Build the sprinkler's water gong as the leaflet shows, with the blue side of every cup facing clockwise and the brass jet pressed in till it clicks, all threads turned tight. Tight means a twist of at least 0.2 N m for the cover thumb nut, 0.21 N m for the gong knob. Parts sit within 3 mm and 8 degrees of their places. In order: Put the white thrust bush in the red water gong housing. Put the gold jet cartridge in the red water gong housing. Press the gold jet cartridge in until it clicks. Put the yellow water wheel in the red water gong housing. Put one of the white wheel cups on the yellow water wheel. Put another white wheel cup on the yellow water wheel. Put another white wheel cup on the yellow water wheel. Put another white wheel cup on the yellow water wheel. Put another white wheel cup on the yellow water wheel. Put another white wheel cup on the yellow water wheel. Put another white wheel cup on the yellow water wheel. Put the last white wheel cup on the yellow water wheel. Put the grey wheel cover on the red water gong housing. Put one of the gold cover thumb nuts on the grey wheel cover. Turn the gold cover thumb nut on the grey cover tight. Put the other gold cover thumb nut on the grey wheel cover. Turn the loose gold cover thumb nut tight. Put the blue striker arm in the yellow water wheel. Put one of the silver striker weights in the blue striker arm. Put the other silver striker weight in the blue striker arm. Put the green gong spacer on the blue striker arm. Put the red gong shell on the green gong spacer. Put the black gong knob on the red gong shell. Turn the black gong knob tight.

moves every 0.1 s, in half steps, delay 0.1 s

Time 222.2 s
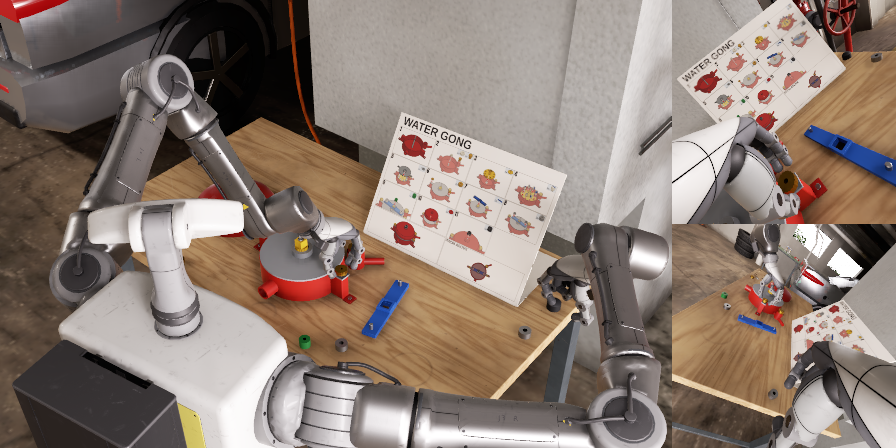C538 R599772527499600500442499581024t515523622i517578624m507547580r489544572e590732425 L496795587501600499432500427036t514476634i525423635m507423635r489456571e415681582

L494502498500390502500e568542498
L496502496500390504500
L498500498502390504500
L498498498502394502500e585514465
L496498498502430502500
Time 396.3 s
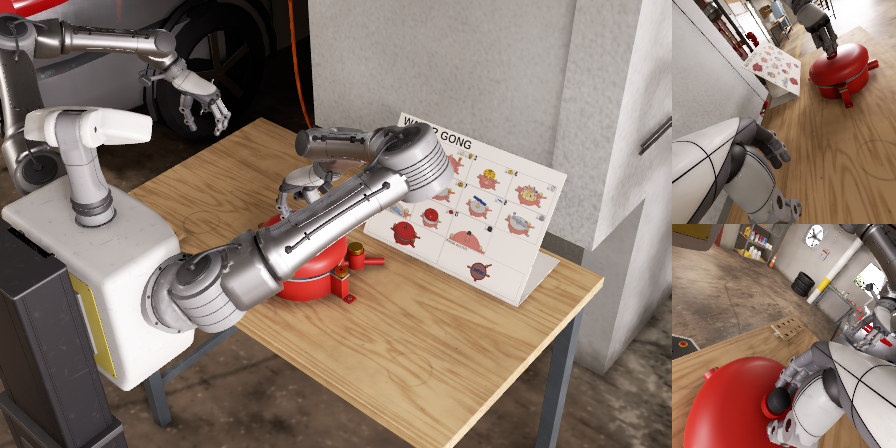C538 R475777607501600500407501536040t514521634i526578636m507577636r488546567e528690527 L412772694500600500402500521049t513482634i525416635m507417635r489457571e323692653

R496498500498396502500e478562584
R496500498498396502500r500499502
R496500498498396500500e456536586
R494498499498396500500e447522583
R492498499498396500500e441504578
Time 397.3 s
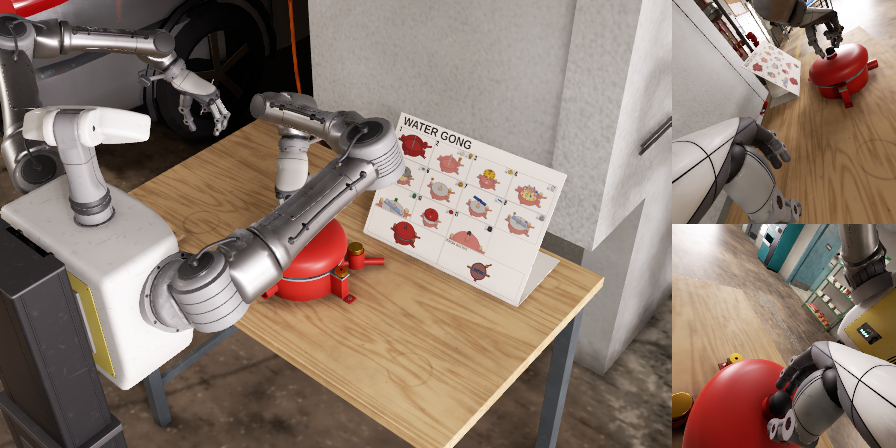C538 R474777607500600501492501400038t514523634i526578635m507578635r489543572e511704560 L412772695500600500402500521049t513482634i525416635m507417635r489457571e323691653

R500500496500498500500
hold
hold
hold
hold
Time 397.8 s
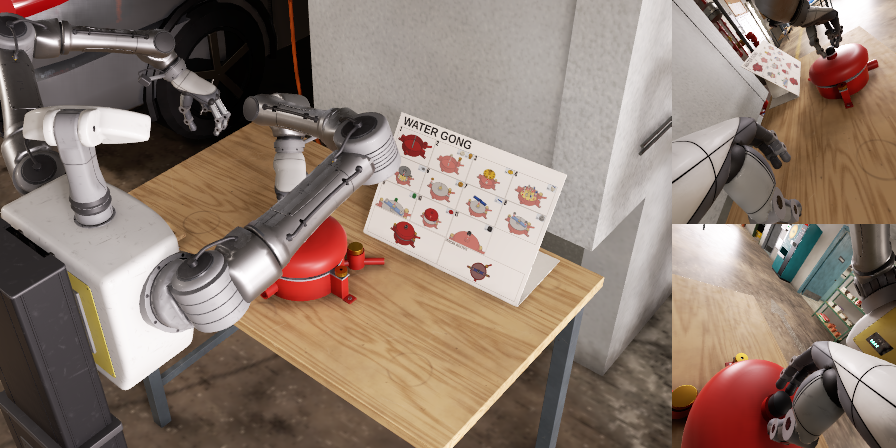C538 R474777607500600500498500400038t514523634i526578635m507578635r489543572e510703561 L412772695500600500402500521049t513482634i525416635m507417635r489457571e323691653

R500498496
hold
R500498496
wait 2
Rt500502500i500498500m500498500
Rt501505500i500495500m500495500
Rt501505500i500495500m500495500
Rt501505500i500495500m500495500
Rt501504500i500495500m500495500
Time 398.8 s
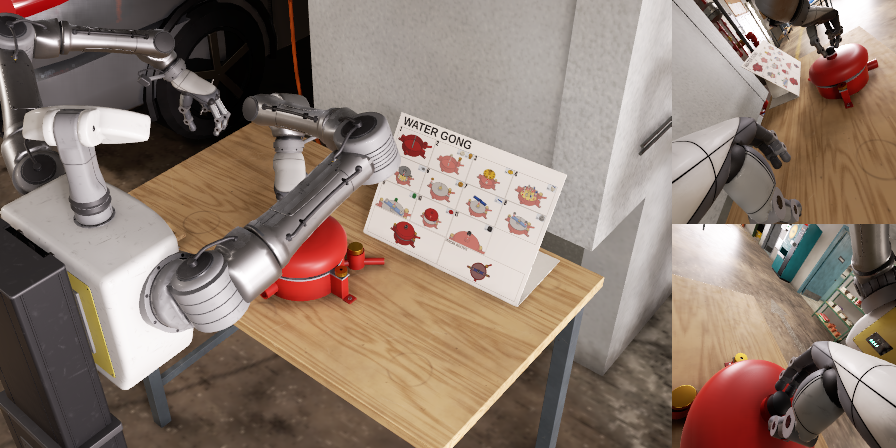C538 R474777607500600500498500400030t515527634i526573636m507574635r489543572e510703561 L412772695500600500402500521049t513482634i525416635m507417635r489457571e323691653

Rt501504500i500495500m500495500
Rt500501500i500499500m500499500
Rt501508498i499496499m500496498r500500499
Rt501517495i498492497m499492496r500500497
Rt502523492i498489496m499489495
R500498496500506500500t502522493r500500497
R500498498500542500500t502522493i499488497m500489496r500500497e507500493
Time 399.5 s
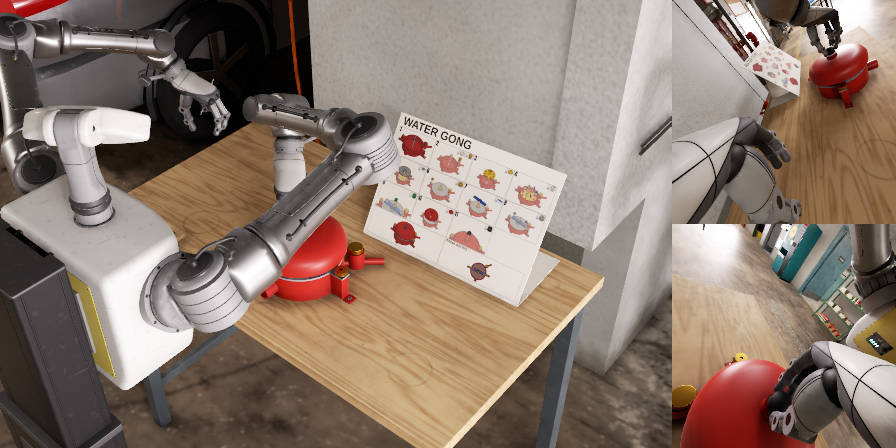C538 R474778607500600500498500400022t515531634i525569635m506569635r489543569e510703561 L412772695500600500402500521049t513482634i525416635m507417635r489457571e323691653

R502498498500584500500t502521493r500500497
R504498498500604500500t501521493r500500497e536496459
R504498498500610502500t501521493r500501497
R504498496502610502500t501521493r500501497e546484436
R504498496502610500500t501521493i497488496r500501497
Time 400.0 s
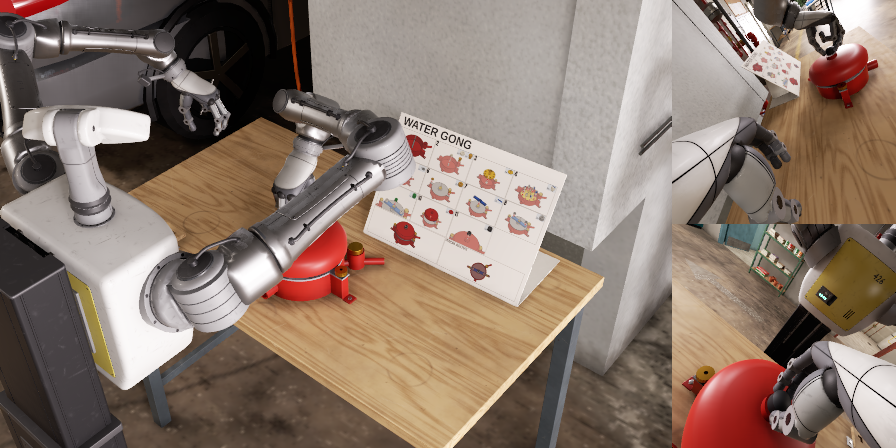C538 R474778607501600500432500427021t516532634i527569636m507569635r489544564e518702552 L412772695500600500402500521049t513482634i525416635m507417635r489457571e323691653

R503498494500610500500t501521493e539466422
R503498494502610502500t501521493r500501498
R501498494502610502500t501521493e525456419
R501498494502608502500t501521493r500502499
R499498494502600500500t501521493e451384474
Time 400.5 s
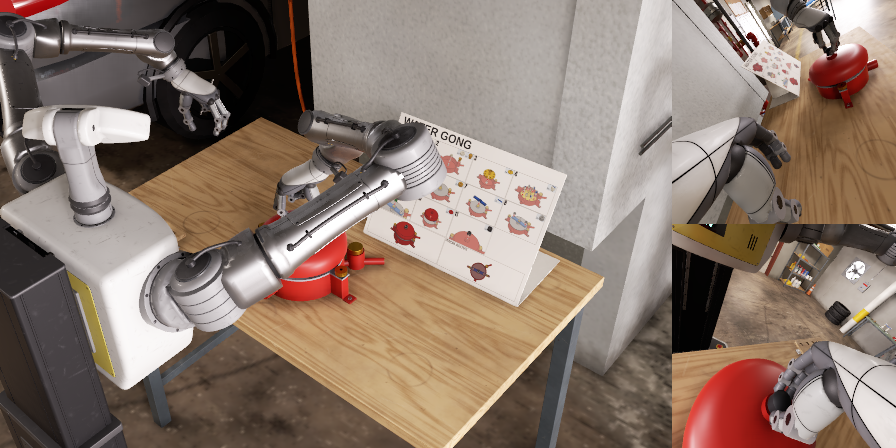C538 R474778607501600499402501521021t516532634i526570635m507569635r489546561e527691531 L412772695500600500402500521049t513482634i525416635m507417635r489457571e323691653

R495500494502592500500t501520494
R491500495500592502500t501520493
R493498495500598500500t501522493
R498496496502586496500t502523493i499490497
R500496496503548494500t502523493
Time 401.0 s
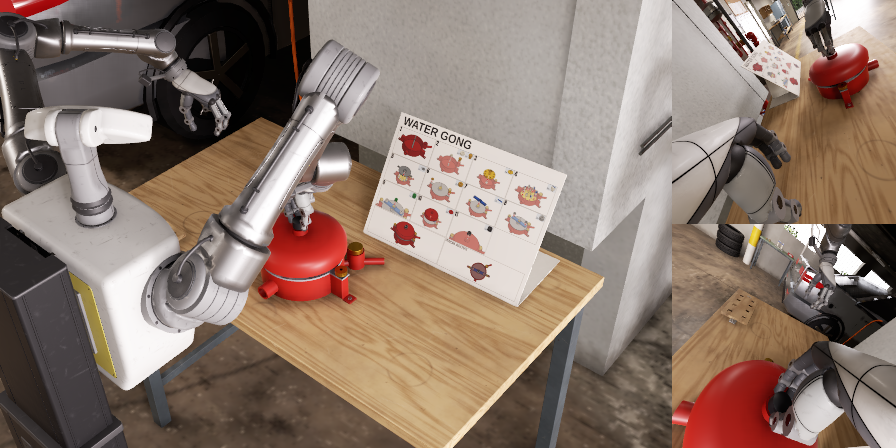C538 R474778607497600499457500590021t515530634i525568635m507568635r489547560e490653540 L413772695500600500402500521049t513482634i525416635m507417635r489457571e323691653

Rt502523493
Rt502523493
R500496496t502523493
Rt502522493i498488496
Rt502521493m499489495
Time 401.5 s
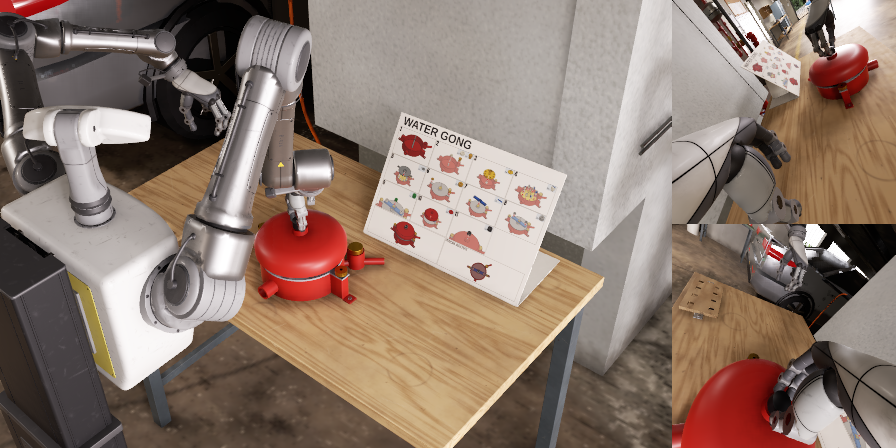C538 R474778607500600500477500597021t515531634i526569635m507569635r489547560e473649547 L413771694500600500402500521049t513482634i525416635m507417635r489457571e323691653

R498494498500500500500t502522493
Rt502522493
Rt502522493
Rt502522493
Rt502522493
Rt502519494i498490497m500491496
R500494498502498500500t501508498i499496499m500496499
R500494498502492500500t500499500i500501500m500501500
R498496498500482500500
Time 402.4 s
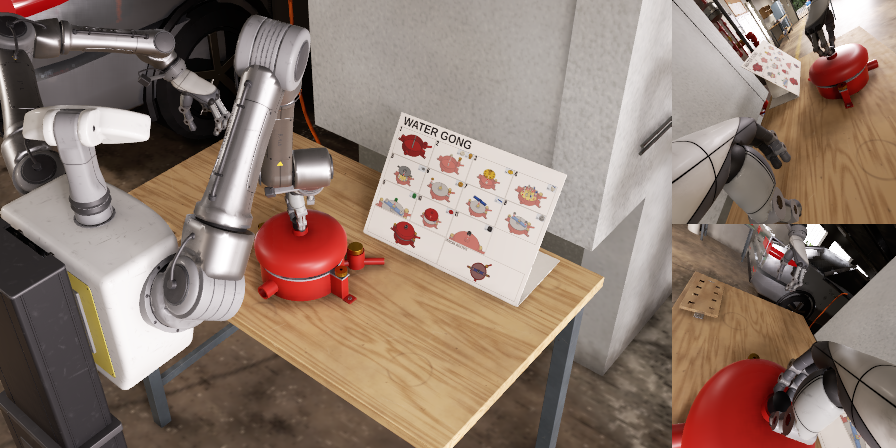C538 R474778607500600500476500597021t515531634i526568635m506568635r489547560e473648547 L412772695500600500402500521049t513482634i525416635m507417635r489457571e323691653

R498496498500470500500i500501500
R500498496500450502500t500501500i500501500m500501500
R499500494500434502500t500500499i500503500m500502500
R506500495500426502500t500497499i500506500m500507500r500499502e720650406
R510498499502426500500t499495499i500507500m500507500r500497506
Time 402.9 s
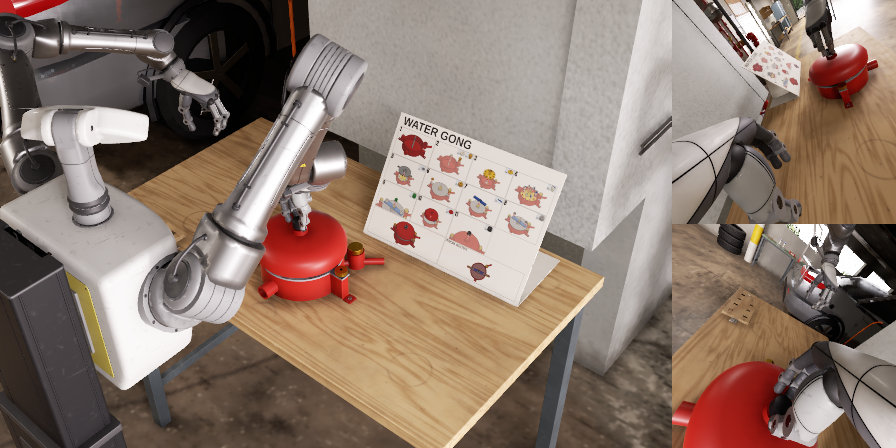C538 R472778607500600499442501582028t515527634i526571635m506571635r489547560e500657536 L412772695500600500402500521049t513482634i525416635m507417635r489457571e323691653

R510496497502424502500t499495500m501505500r500497507
R504496498500420502500t500499500r500498507e569642504
R498498498498408502500r500499505
R494498499498398502500r500500503e498586568
R496500498498396502500r500500502
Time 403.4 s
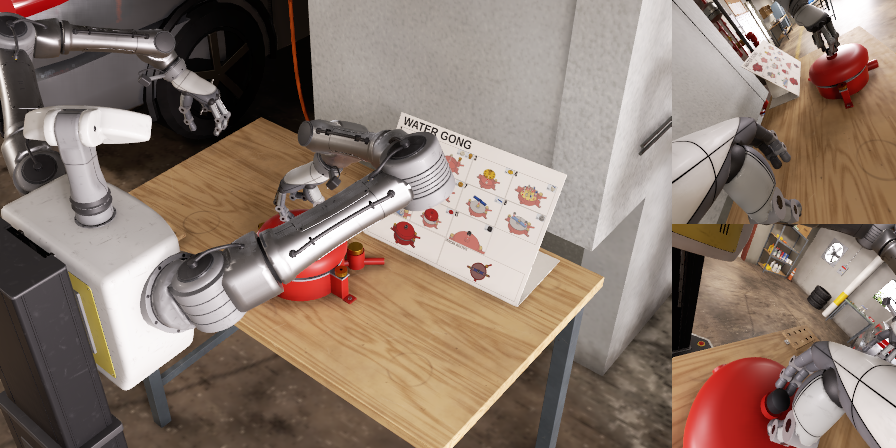C538 R475777607501600500402501520038t514523634i526578635m507578635r489543569e529696529 L412771694500600500402500521049t513482634i525416635m507417635r489457571e323691653

R496500498498396502500t500500501e464544588
R496500498498396500500
R494498499498396500500e447524585
R494498497498396498500e443506578
R494498497498396498500e444500567
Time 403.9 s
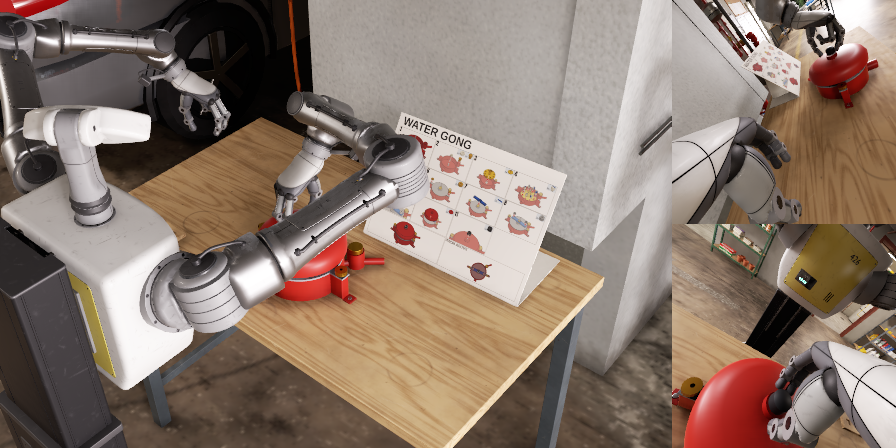C538 R475777607500600501428500430038t514523634i526578635m507578635r489543571e521707550 L412772695500600500402500521049t513482634i525416635m507417635r489457571e323691653

R493498495498396498500e447490555
R493498495498416498500e453476540
R495498494500456498500
hold
hold
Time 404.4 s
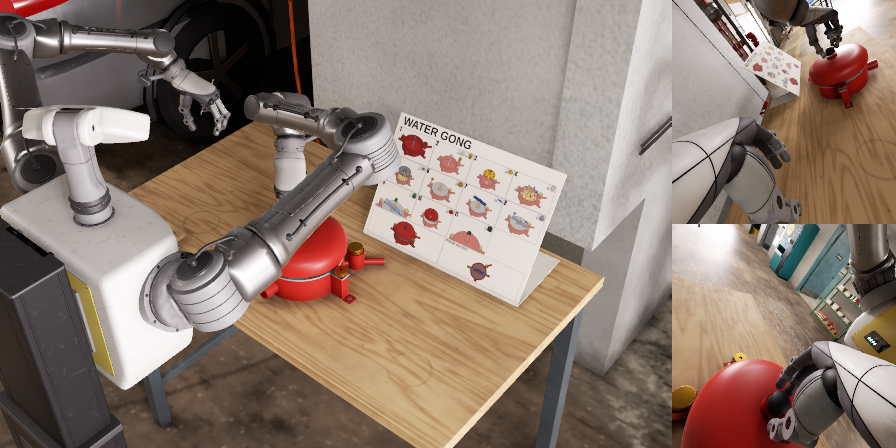C538 R474777607500600500497500400038t514523634i526578635m507578635r489543571e510703560 L412772695500600500402500521049t513482634i525416635m507417635r489457571e323691653

hold
hold
hold
R498500496
hold
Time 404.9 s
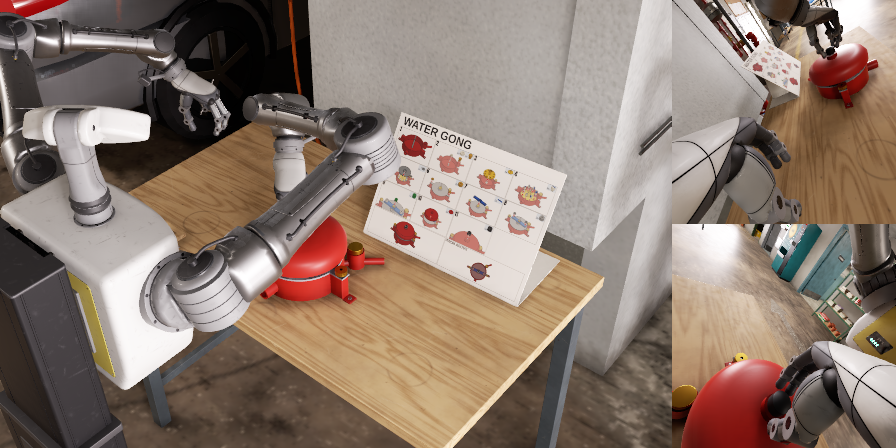C538 R474777607500600500498500400038t514523634i526578635m507578635r489543571e510703561 L412772695500600500402500521049t513482634i525416635m507417635r489457571e323691653

R502500496
hold
hold
Rt500503500i499499500m500498500
Rt501506500i499495500m500495500
R500498496t501506500m500495500
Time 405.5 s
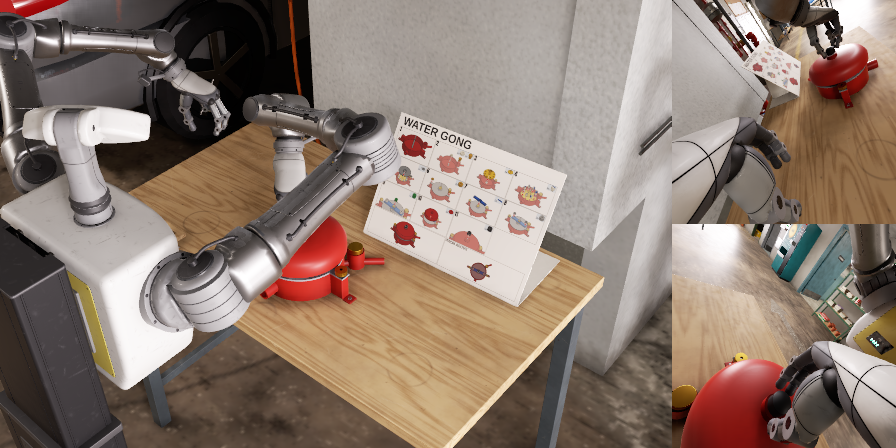C538 R474778607500600500498500400037t514524635i526577635m507577635r489543571e510703561 L412772695500600500402500521049t513482634i525416635m507417635r489457571e323691653

Rt501506500i500495500m500495500
Rt501505500i500495500m500495500
Rt500500499i500495500m500495500
Rt500502500i500499500m500499500
Rt501510498i500497499m500496498r500500499
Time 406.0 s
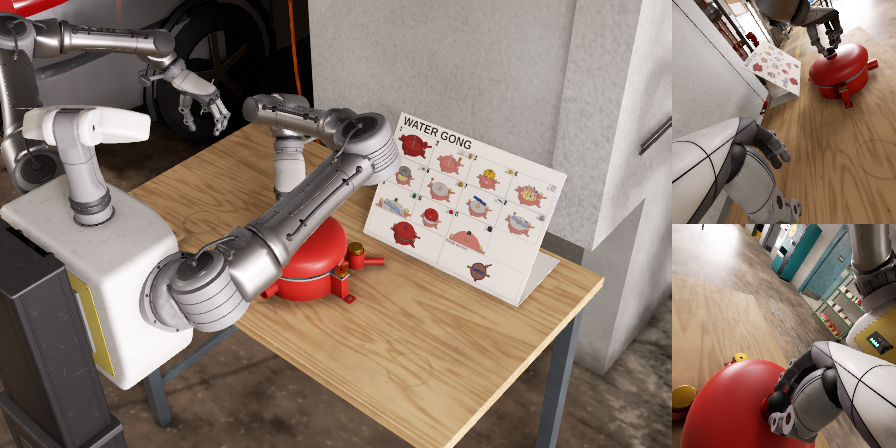C538 R474777607500600500498500400025t515529634i526570636m507570636r489543571e510703561 L412772695500600500402500521049t513482634i525416635m507417635r489457571e323691653

Rt502520495i499493498m499493497r500500497
Rt503525491i499489496m499489495
R500498496500504500500t502524492r500500497
R500498498500540500500t502523492m500488495r500500497e505498493
R502496500500584500500t502523492i498489497r500500497
R504496498500604500500t502523492r500500497e536496459
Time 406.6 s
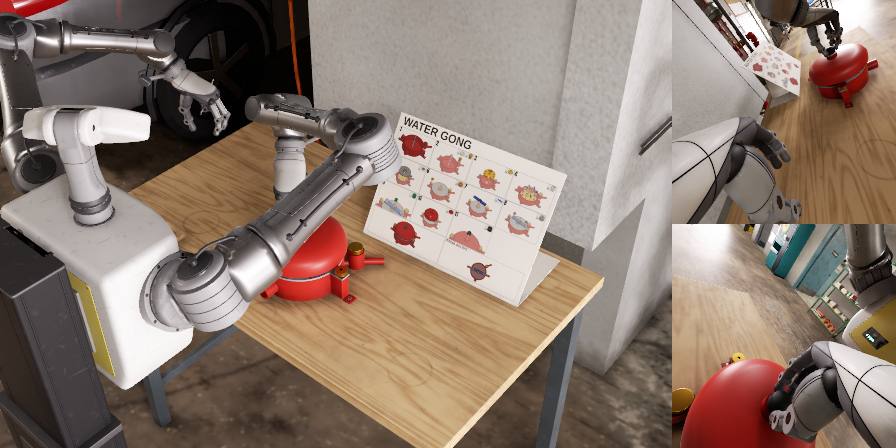C538 R474778607500600500485500401021t516532634i526569635m507570635r489543567e511703560 L412772695500600500402500521049t513482634i525416635m507417635r489457571e323691653

R504498496502610502500t502523493r500501497e543486446
R504498496502610502500t502523493r500501497
R504496496500610502500t502523493r500501497e546480428
R502498496500610502500t502523493r500501498
R501498494502610500500t502523493e529454421
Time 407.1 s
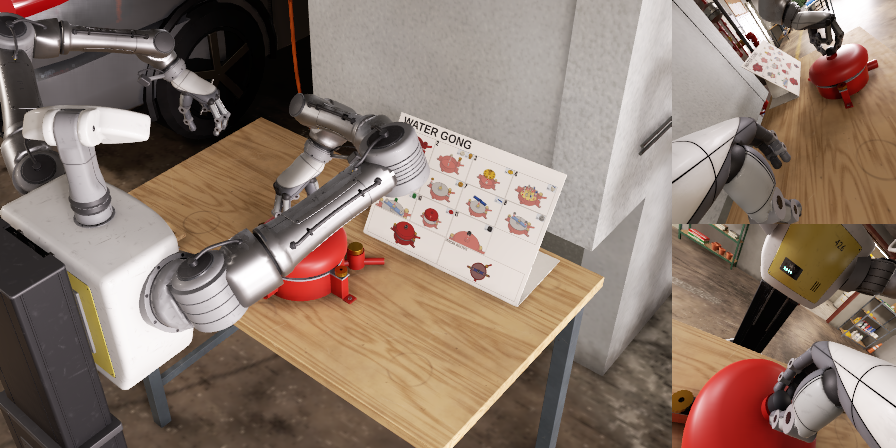C538 R474778607500600500409500460021t516532634i526569635m507570635r489544562e522699544 L412772694500600500402500521049t513482634i525416635m507417635r489457571e323691653

R501496494502612500500t502523493r500502499e509428427
R499498494502610500500t502523492e479402448
R497498494502606500500t502523492
R495500494502602500500t502523492
R491500495500602502500t502523492m499488496
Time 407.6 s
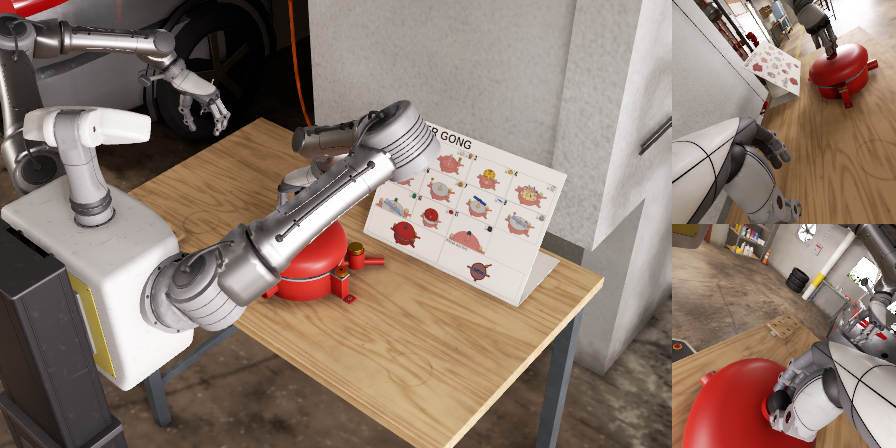C538 R474778607501600499418501557021t516532634i526569635m507570635r489547560e519675529 L412772694500600500402500521049t513482634i525416635m507417635r489457571e323692653

R494498497500604500500t502524492m499489496
R500496496502576496500t502525492i498492498
R502494496502534496500t502525492
R502496496502508498500t502525491
Rt502525492i499491497
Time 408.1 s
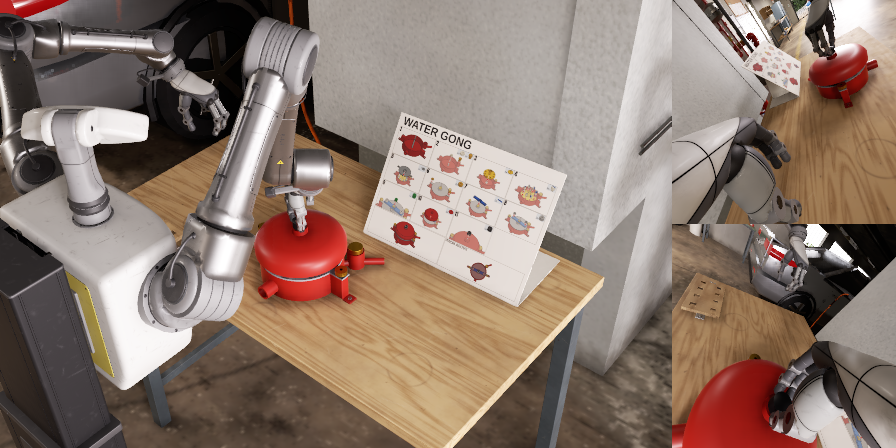C538 R473778607499600500477500597021t515531635i525568635m506569635r489547560e477649545 L411772695500600500402500521049t513482634i525416635m507417635r489457571e323692653

Rt502524492
Rt501521493m500490496
R500496498500498498500t501510498i499496499m500495499
R500496498500494500500t500501500i500501500m500501500
R500496498500482500500t500500499
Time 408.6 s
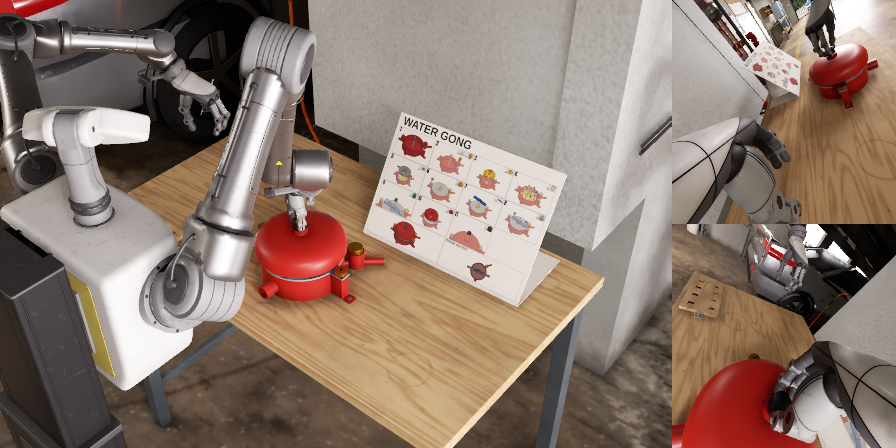C538 R474778607500600500477500597021t515531634i526568635m506569635r489547560e475649546 L412772695500600500402500521049t513482634i525416635m507417635r489457571e323691653

R500498496500470500500t500500499i500501500m500501500
R498500496498448502500i500501500m500501500
R497500494498426502500t500499500i500502500m500502500
R506498495502416500500t499497500i500506500m500505500r500499502e721660408
R514498499504416500500t499495500i500507500m500507500r500498505e679686434
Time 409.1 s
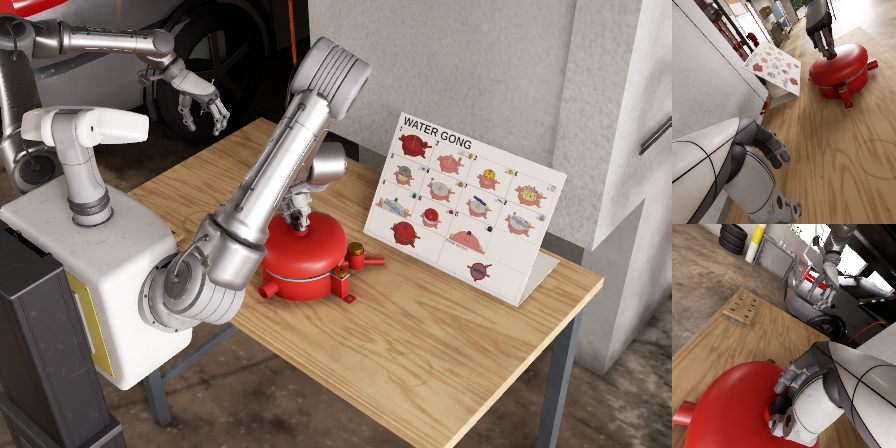C538 R472778606500600498441501580028t515527634i526571635m506572635r489547560e502659535 L412772695500600500402500521049t513482634i525416635m507417635r489457571e323691653

R512496499502418502500t499495500r500497507e612668474
R502496498498410502500t500498500m501502500r500498507e556638519
R496498498498402502500i500501500r500499505e517606555
R494498501498396504500r500500503e491578575
R496498500498396502500r500500502
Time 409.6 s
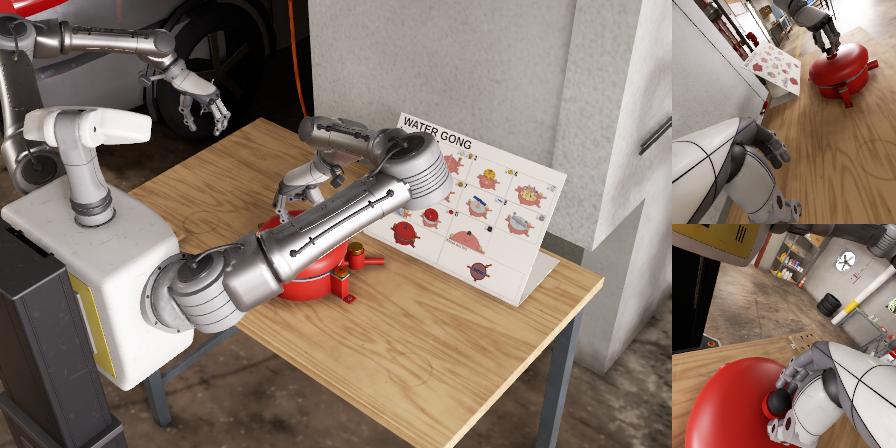C538 R475778607502600500401502510039t514523634i526578636m507578635r489543569e529696531 L412772695500600500402500521049t513482634i525416635m507417635r489457571e323692653

R496500498498396500500e462544586
R496500498498396500500e451530585
R494500499498396500500
R494498499498396498500e444504569
R493498495498396498500e444492563
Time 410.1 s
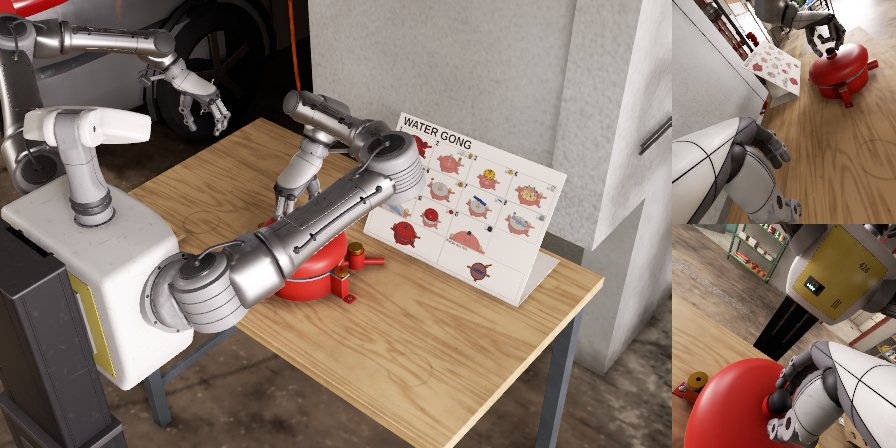C538 R475778607500600501436500423039t514523634i526578636m507578635r489543571e519707551 L412772695500600500402500521049t513482634i525416635m507417635r489457571e323692652

R493498493498400498500e446474549
R495500494500436498500e461474532
R497498494500476498500
hold
hold
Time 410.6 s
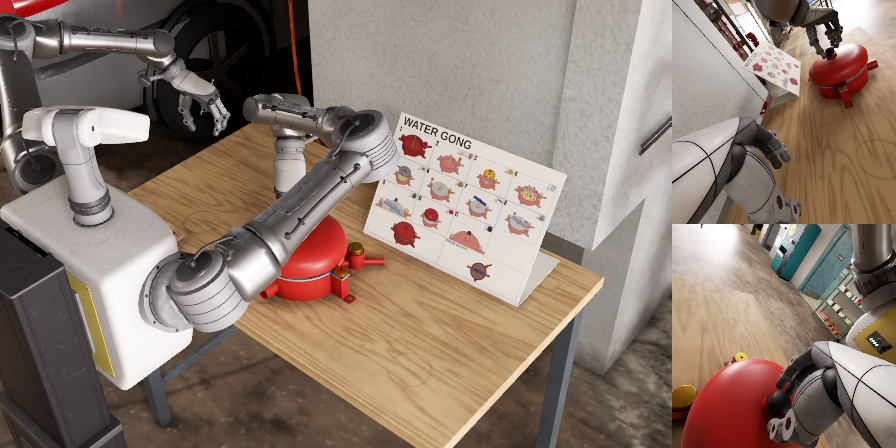C538 R474778607500600500498500400039t514523634i526578636m507578635r489543571e510702560 L412772695500600500402500521049t513482634i525416635m507417635r489457571e323691653

R498500498
hold
Rt501504500i500497500m500497500
R500498496t501506500i500495500m500495500
Ri500495500m500495500
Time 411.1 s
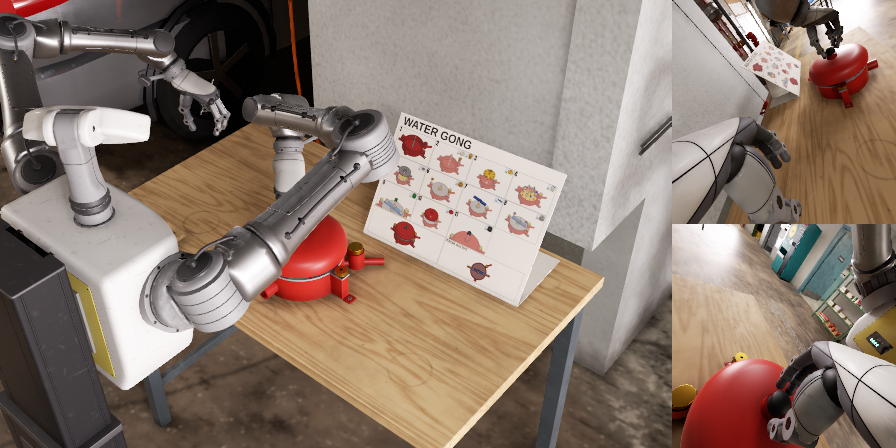C538 R474778607500600500498500400037t514524634i526577636m507577635r489543571e509702561 L412772695500600500402500521049t513482634i525416635m507417635r489457571e323691653

Rt501505500i500495500m500495500
Rt501504500i500495500m500495500
Rt500501500i500495500m500495500
Rt500503499i500498499m500498499
Rt501512497i499494498m499495498r500500498
Rt502521494i498491497m499492496r500500497
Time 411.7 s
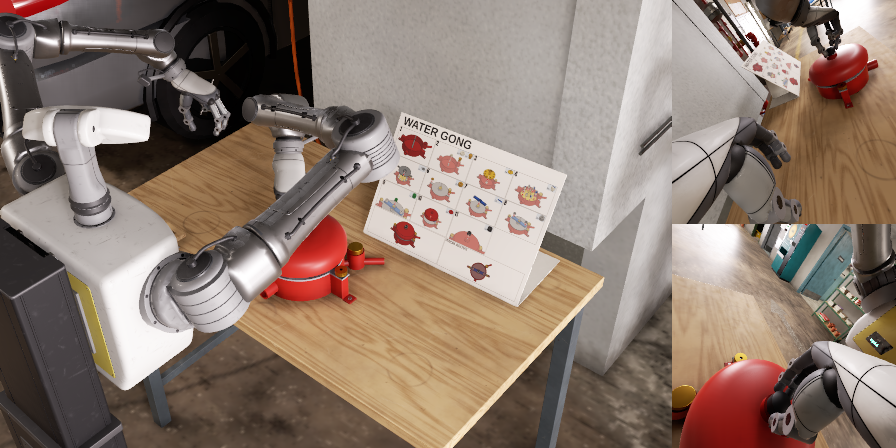C538 R474778607500600500498500400024t515529634i526570636m507570636r489543571e509702561 L412772694500600500402500521049t513482634i525416635m507417635r489457571e323691653

Rt502523493i498489497m499490496r500500497
R500498498500520500500t502522493i498488497m500489496r500500497
R502498498500564500500t502522493r500500497e517502484
R504496498500596500500t502522493i498487496m500490496r500500497
R504498498502608502500t502522493r500500497e542494452
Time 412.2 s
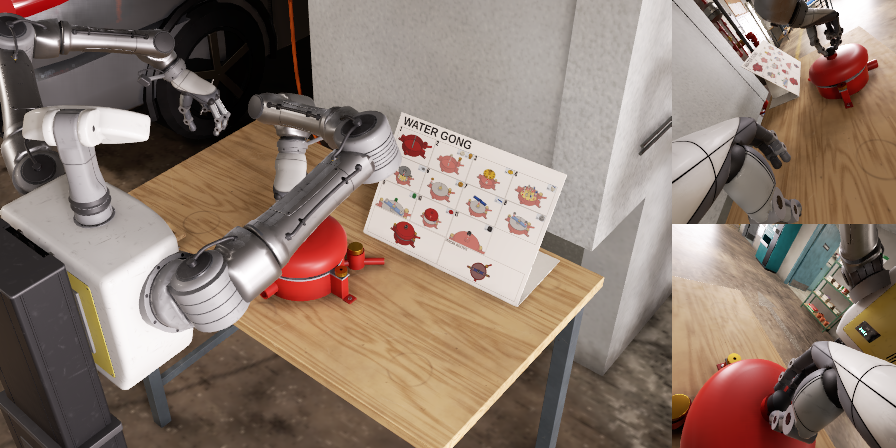C538 R474778607500600500476500403021t515532634i526570636m507569635r489543567e511702559 L412772695500600500402500521049t513482634i525416635m507417635r489457571e323691653

R504498498502610502500t502522493r500501497
R504496496502610500500t501522493r500501497e546480432
R504498496500610500500t501521493
R504498496502610502500t501522493r500501498e546482413
R503498494502610502500t501521493
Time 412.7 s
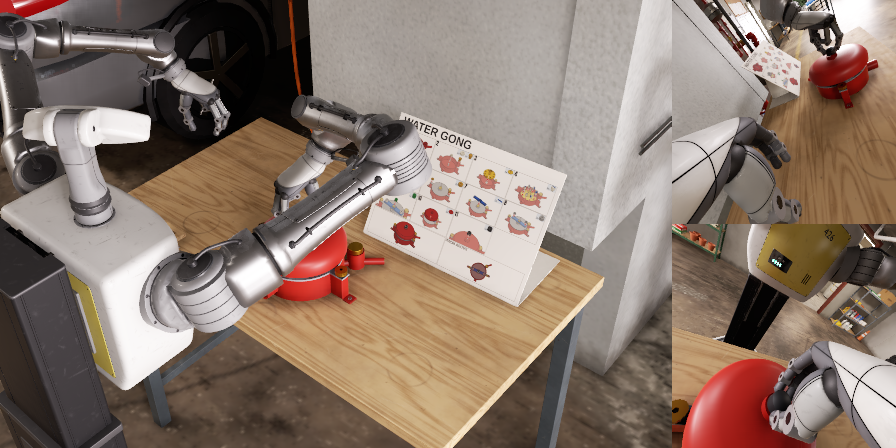C538 R474778607501600499405501470021t516532634i526570635m507569635r489544562e523697542 L412772695500600500402500521049t513482634i525416635m507417635r489457571e323691653

R501498494502610502500t501522493r500502499e506428429
R499498494502606500500t501521493
R497498494502600500500t501521493
R491500493502598500500t501521493
R491498495500602500500t501522493e259332606
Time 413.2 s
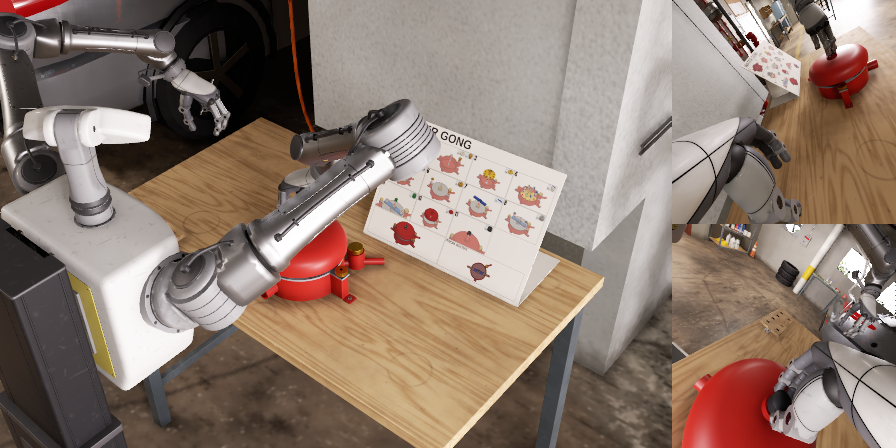C538 R474778607500600499423500564021t515532634i526570635m506568635r489547560e519674528 L412771694500600500402500521049t513482634i525416635m507417635r489457571e323691653

R498496496500596498500t502523492i499490497e257394606
R500494496501560494500t502524492
Rt502524492
Rt502524492
R500496496500500498500t502523493
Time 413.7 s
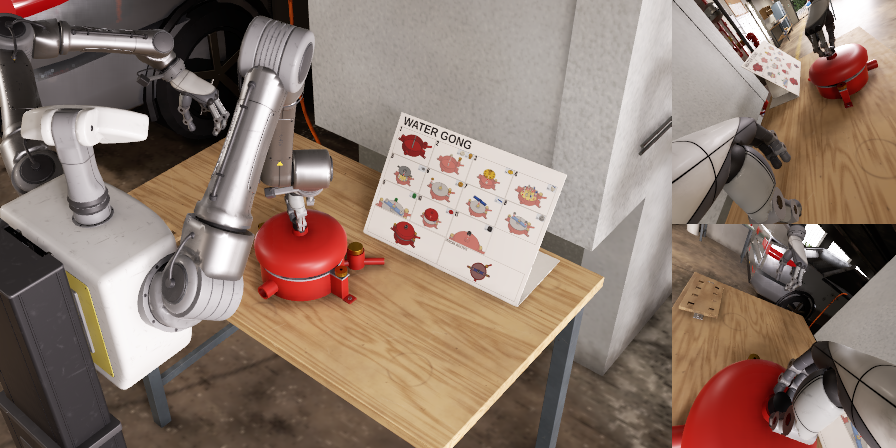C538 R474778607499600500477500597021t515531634i526568635m506568635r489547560e475649546 L412772695500600500402500521049t513482634i525416635m507417635r489457571e323691653

Rt502522493
Rt502522493i498489497
R500496496t501516496i498492498m500493498
R500496496500496500500t500505499i500498499m500498499
R498496496500488500500t500500499i500501500m500501500
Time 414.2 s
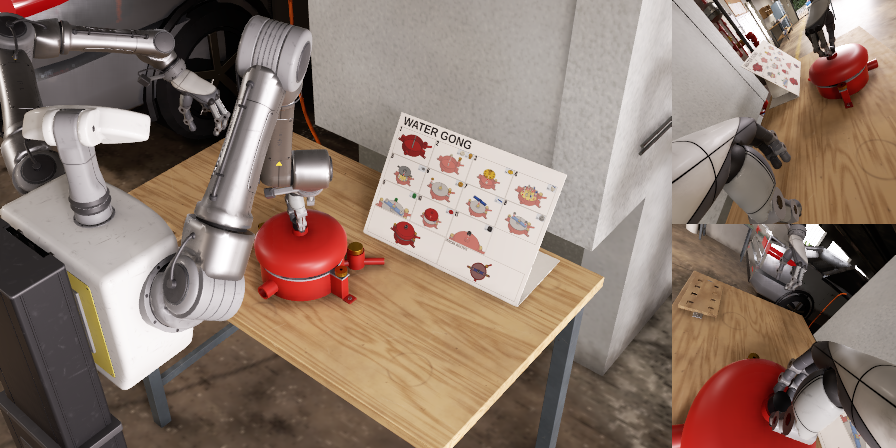C538 R474778607500600500477500597021t515531634i526569635m507568635r489547560e474649547 L412772695500600500402500521049t513482634i525416635m507417635r489457571e323691653

R498496496500478500500t500500499
R498496496500464500500t500500499i500501500m500501500
R497498494498440502500i500501500
R499502494498422502500t500498500i500504500m500503499e722624406
R510500497502418500500t499495500i500507500m500508500r500498503e717678410
